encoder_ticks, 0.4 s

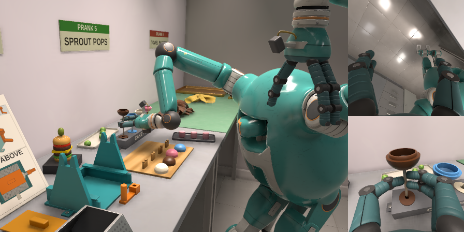R joints 135 50 -136 122 -135 105 65, 556 -320 950, 66 -72 -19, -74 -67 -1, 1, tips 0 -11 129, 12 8 130, -12 8 130. L joints 47 135 -1 100 -44 103 -70, 345 398 1166, 0 0 -100, 0 -100 0, 126, tips 0 75 145, 12 -74 147, -12 -74 147. Torso joints 403. Base. Camera 758 812 1283, -35 -90 -26, -94 35 3
3588,2613,501,3433,512,3247,2788,1,0,-11,129,12,8,130,-12,8,130,2579,3583,2039,3187,1553,3220,1253,126,0,75,145,12,-74,147,-12,-74,147,403,0,0,2048

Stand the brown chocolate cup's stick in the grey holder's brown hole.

3543,2593,501,3411,498,3247,2812,0,0,-7,127,12,4,128,-12,4,128,2579,3583,2039,3187,1553,3220,1253,126,0,75,145,12,-74,147,-12,-74,147,403,0,0,2048
